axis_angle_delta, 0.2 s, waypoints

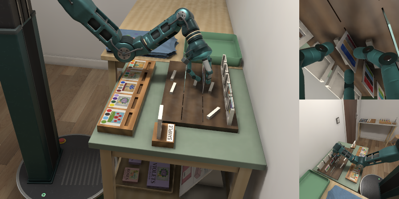R 628 -109 76, 28 -5 -96, -33 93 -14, 44, tips 0 -37 152, 15 9 152, -32 18 152. Base. Camera 376 -1119 649, 4 83 -56, 100 -2 3

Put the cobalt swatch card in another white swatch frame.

position: 0.0 0.0 -0.7; thumb: 0.0 0.0 0.1; index: 0.0 -0.1 0.0; middle: 0.0 0.0 0.0
base: 0.0 0.0 0.0
